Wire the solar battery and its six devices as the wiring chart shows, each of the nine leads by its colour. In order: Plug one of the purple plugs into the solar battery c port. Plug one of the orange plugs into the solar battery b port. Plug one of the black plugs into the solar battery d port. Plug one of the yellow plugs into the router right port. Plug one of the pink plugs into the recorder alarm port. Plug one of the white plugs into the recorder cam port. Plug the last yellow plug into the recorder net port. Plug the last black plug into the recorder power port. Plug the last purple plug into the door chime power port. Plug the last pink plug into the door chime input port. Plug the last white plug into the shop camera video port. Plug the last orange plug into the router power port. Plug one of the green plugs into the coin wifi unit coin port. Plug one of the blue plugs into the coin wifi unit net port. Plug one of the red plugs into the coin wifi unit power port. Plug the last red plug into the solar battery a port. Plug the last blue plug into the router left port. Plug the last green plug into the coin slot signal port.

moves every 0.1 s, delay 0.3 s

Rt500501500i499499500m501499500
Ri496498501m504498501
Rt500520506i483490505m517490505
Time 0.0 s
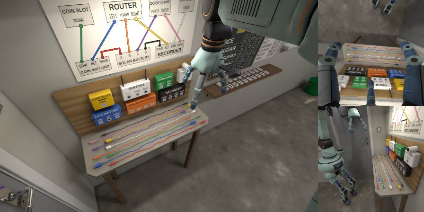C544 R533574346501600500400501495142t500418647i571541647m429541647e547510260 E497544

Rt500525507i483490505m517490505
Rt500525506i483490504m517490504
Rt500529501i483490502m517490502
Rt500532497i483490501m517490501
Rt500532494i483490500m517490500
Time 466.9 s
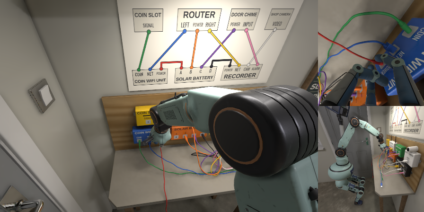C534 R498635367497596529486471595028t500528603i516509647m483509647e531530282 E492534

E500514
E500540
E500569
E500584
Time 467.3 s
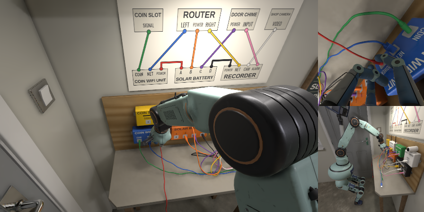C534 R498635367497596529486471595028t500528603i516509647m483509647e531530282 E492534

E500577
E500550
hold
hold
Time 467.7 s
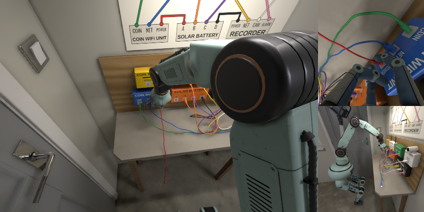C550 R498628371497596529486471595028t500528603i516509647m483509647e531523286 E492550

hold
hold
hold
hold
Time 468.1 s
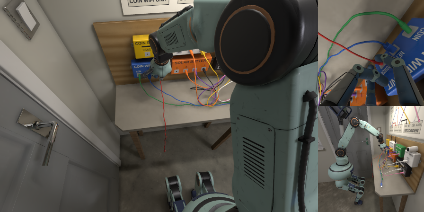C557 R498625373497596529486471595028t500528603i516509647m483509647e531520288 E492557

R501499493499501500500
R501497485497501500500
R502497479496501500500
R503500476495501500500
R503505472494501500500
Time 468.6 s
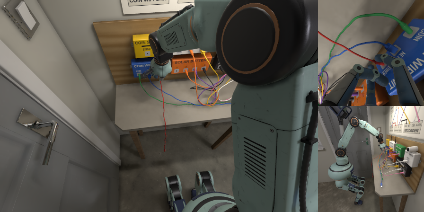C557 R498625371497596528487472595028t500528603i516509647m483509647e532520287 E492557

R502509470494500500500
R503512469494500499500
R503513470494500499500
R503515472495500499500
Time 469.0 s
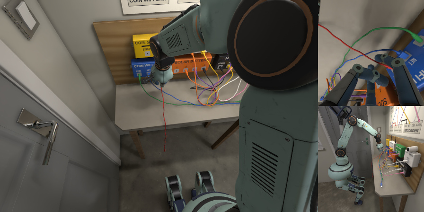C557 R499626360497598521488479597028t500528603i516509647m483509647e533516283 E492557

R503516474496500500500
R502517475496500500500
R502517476
R502515480498500500500
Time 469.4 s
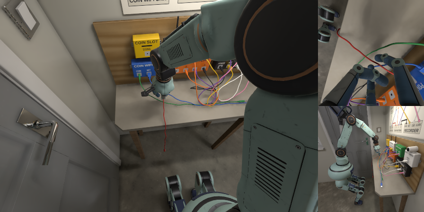C557 R501632347498599514488486598028t500528603i516509647m483509647e534514280 E492557

R502511485498500500500
R501506492
hold
R500500500
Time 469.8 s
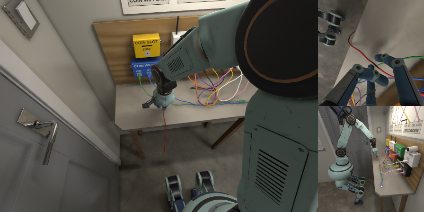C557 R502639337498599510488490599028t500528603i516509647m483509647e533514279 E492557

hold
R500501499
R501505497
R502510494499500499500
R502512493
R501513492
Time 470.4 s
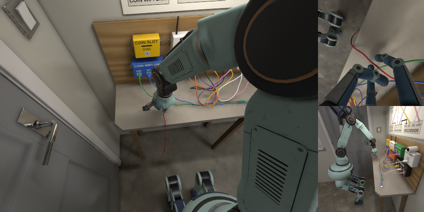C557 R502640336498600509488491599028t500528603i516509647m483509647e533514279 E492557

R501512492
R501511493
R501507496
hold
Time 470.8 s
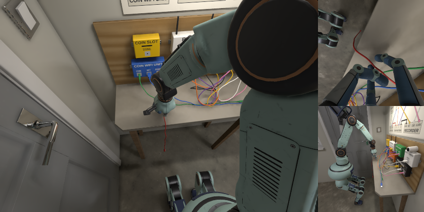C557 R503645333499600508488492599028t500528603i516509647m483509647e532515281 E492557

hold
Ri493496501m508496500
Ri491495499m509495499
R500500500i490494498m510494498
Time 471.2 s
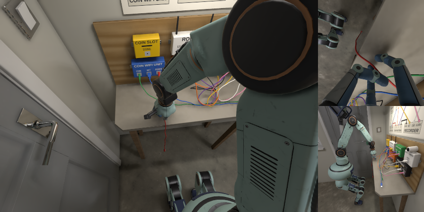C557 R503648331499600508488492599028t500528603i516509647m483509647e531516282 E492557

Ri492495497m508496497
Ri495497498m505497498
hold
Rt500500498
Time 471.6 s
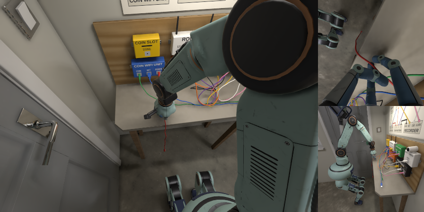C557 R503648331499600508488492599016t500528603i509505646m491505646e531516282 E492557

hold
Rt500500498
hold
Rt500500501
hold
Rt500500502
R500500498
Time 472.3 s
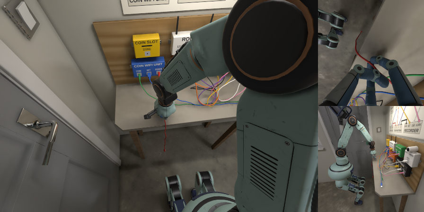C557 R503648331499600508488492599012t500528601i507503646m494503645e531516282 E492557

R501501495
R501501494t500500498
R501501494t500500497
R501502494
R501502495
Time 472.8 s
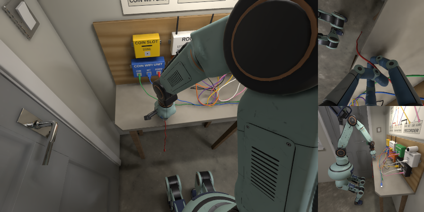C557 R503649330499600508488491599012t500528602i507503646m494503645e531516282 E492557

R501501495500499500500
R501501494t500500501
R501501494t500500502
R501501495t500500502
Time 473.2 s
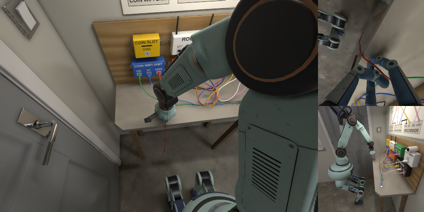C557 R504649327499600508488491599012t500528599i507502645m494502645e531515281 E492557

R501501494t500500502
R501501494t500500501
R501501494t500500498
R501501495
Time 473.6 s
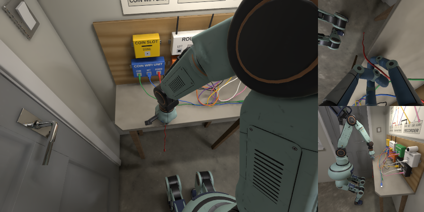C557 R504650325499600509487491599011t500528602i506503645m494503645e532515280 E492557

R501501495
R501502494
R501502494
R500501494t500500501
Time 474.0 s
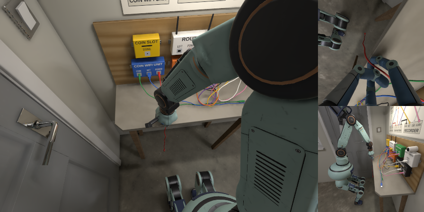C557 R504650323499600509487491599011t500528600i506503645m494503645e532514279 E492557

R500501494
R501502494t500500502
R501502495
R501501495
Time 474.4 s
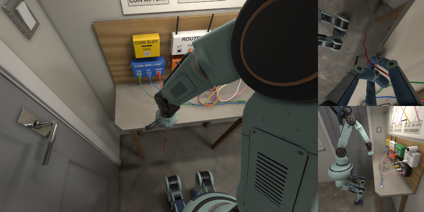C557 R505651320499600509487491599011t500528600i506503645m494503645e532514279 E492557

R501502494t500500498
R501502494
R500503495
R500503495
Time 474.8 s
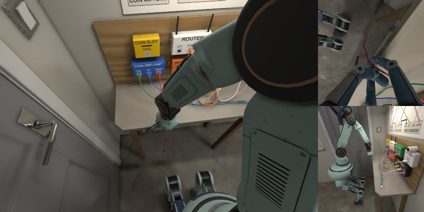C557 R505651318499600509487491599011t500528602i506503645m494503645e532514278 E492557

R501503495
R501503495t500500501
R501504495
R501505496t500500502
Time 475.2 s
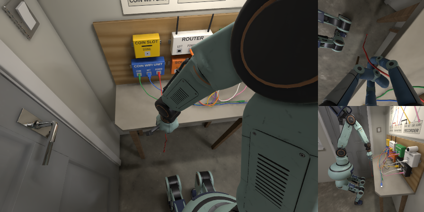C557 R505653315499600509487491599011t500528600i506503645m494503645e532514278 E492557

R500505497
R500504497
R501504496t500500498
R501504496
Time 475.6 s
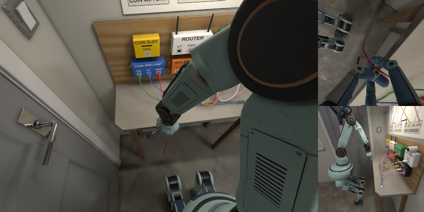C557 R506654314499600508487492599011t500528602i506503645m494503645e531514279 E492557

R500505497
R500505497
R501504496
R501504496t500500501
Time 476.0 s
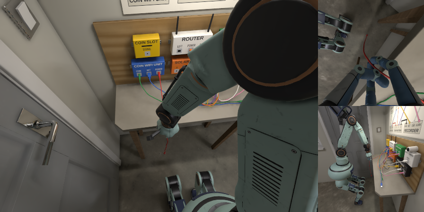C557 R506656312499600509487491599011t500528600i506503645m494503645e530515279 E492557

R500505496
R500505497t500500502
R500505497
R501505497
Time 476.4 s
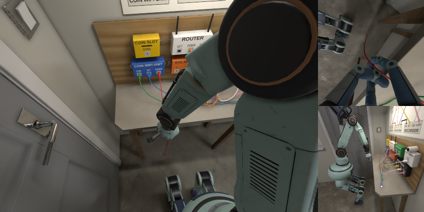C557 R506658311499600508487491599011t500528600i506503645m494503645e529516281 E492557

R501505497t500500498
R501505497
R500505497
R500505497
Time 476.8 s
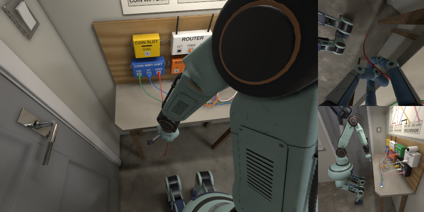C557 R506660310499600509487491599011t500528602i506503645m494503645e528517282 E492557

R500505497
R500505497t500500501
R501505498
R501505498t500500502
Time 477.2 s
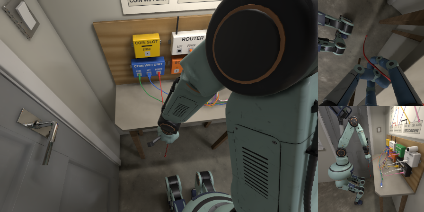C557 R506663308499600508487491599011t500528600i506503645m494503645e527518283 E492557

R500505497
R500505497
R501505498t500500498
R501505498
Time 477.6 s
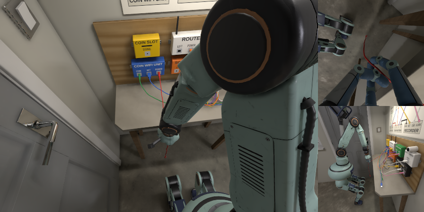C557 R506665307499600509487491599011t500528602i506503645m494503645e526519285 E492557

R500505497
R500505497
R500505497
R501505497t500500501
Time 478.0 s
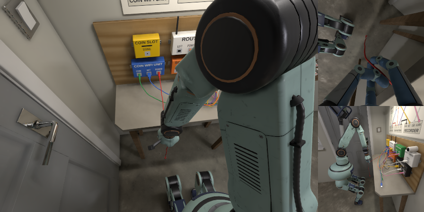C557 R507667306499600509487491599012t500528600i506503645m494503645e525521286 E492557

R501505498
R500506498t500500502
R500505498
R500503498
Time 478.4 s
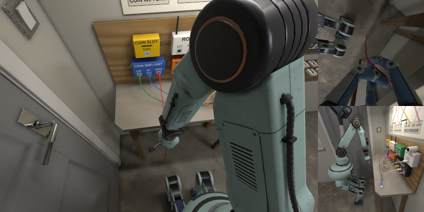C557 R507669305499600509487491599012t500528601i506503645m494503645e524522288 E492557

Rt500500498
hold
hold
hold
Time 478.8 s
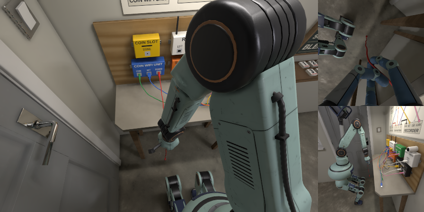C557 R507671304499600509487491599012t500528602i506503645m494503645e523524289 E492557

hold
Rt500500501
hold
Rt500500502
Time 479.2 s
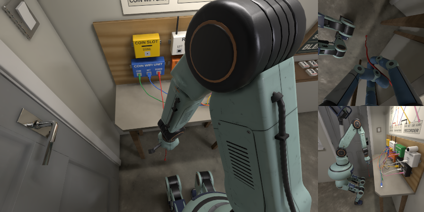C557 R507671304499600509487491599012t500528600i506503645m494503645e522524289 E492557

hold
hold
Rt500500498
R500498499
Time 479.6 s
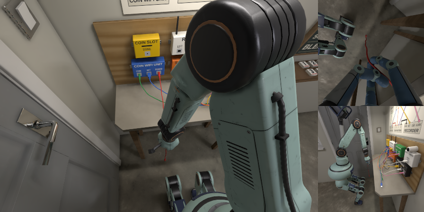C557 R507671304499600509487491599012t500528602i506503645m494503645e523524289 E492557

R500491498
R500483496
R501478495
R501476495t500500501
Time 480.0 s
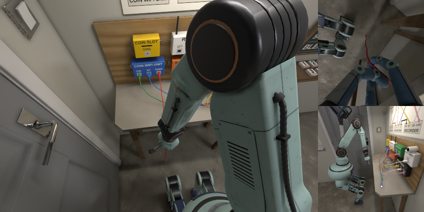C557 R507670304499600509487491599012t500528600i506503645m494503645e523524289 E492557

R500473496
R500470497t500500502
R500465499
R500461500
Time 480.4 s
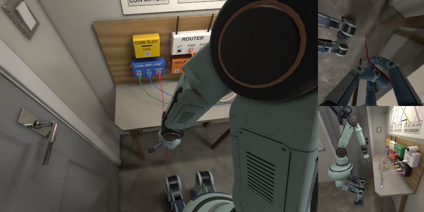C557 R507660302499600509487491599011t500528601i506502645m494502645e527516281 E492557

R499459502t500500498
R499459503
R499459503t500499498
R499460504
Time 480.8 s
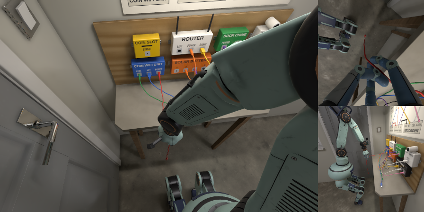C557 R507644302499600509487491599012t500528602i507502646m494502645e536507267 E492557

R498459505
R498459506t500500501
R499460507
R499461508t500501502
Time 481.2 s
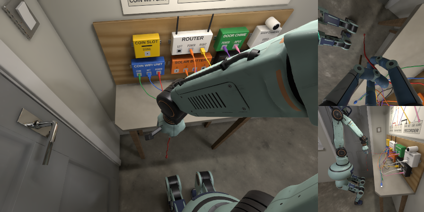C557 R507626303499600509487491599011t500527600i506502645m494502645e546502253 E492557

R498461507t500501502
R498461508
R498462509t500500498
R497464509
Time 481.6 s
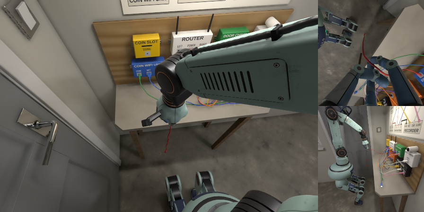C557 R506608306499600509487491599011t500528602i506502645m494502645e553500244 E492557

R497467509t500499498
R497468510
R497470511
R497471511t500500501
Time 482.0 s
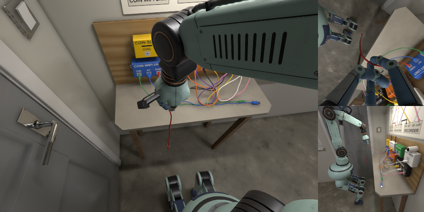C557 R505591310499600509487491599012t500528600i507503646m494502645e556500240 E492557

R496474512
R495477513t500501502
R495481515
R494484516
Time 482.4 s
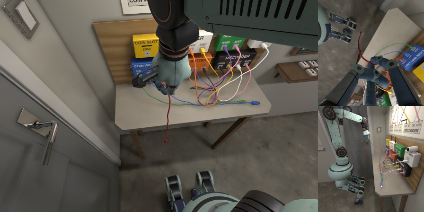C557 R504578315499600509487491599012t500528600i506504646m494504646e555500240 E492557

R493488515t500499498
R493490515
R494491515
R495493513
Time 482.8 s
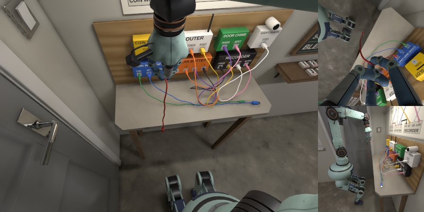C557 R502570321499600508488492599012t500529602i506504646m494504646e552500244 E492557

R497496506
R499499501t500500501
Rt500501501
Rt500501502
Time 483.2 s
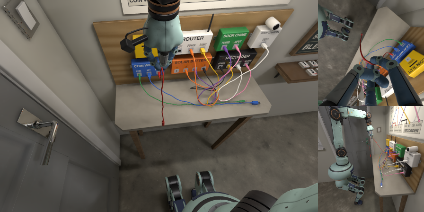C557 R499567327499600508488492599011t500527600i506503646m494503645e548501250 E492557

hold
hold
Rt500499498
hold
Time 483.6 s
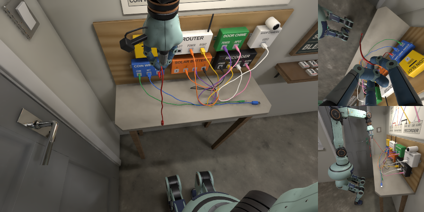C557 R499567327499600509488491599012t500528602i506503646m494503645e548501250 E492557

hold
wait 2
Rt500500501
Rt500501501
Rt500501502
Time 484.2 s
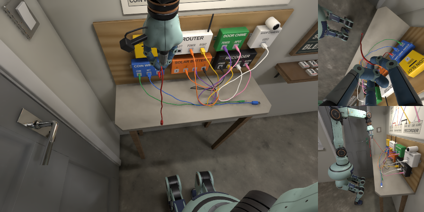C557 R499567327499600509488491599011t500527600i506503646m494503645e548501250 E492557

hold
hold
Rt500499498
hold
hold
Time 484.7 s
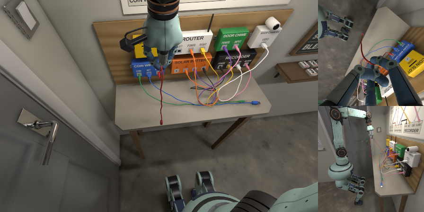C557 R499567327499600509488491599012t500528602i506503646m494503645e548501250 E492557

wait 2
R501500501500498500500t500501501
R502500502500496500500
R502500503500495500500t500501502
R503500504500494500500
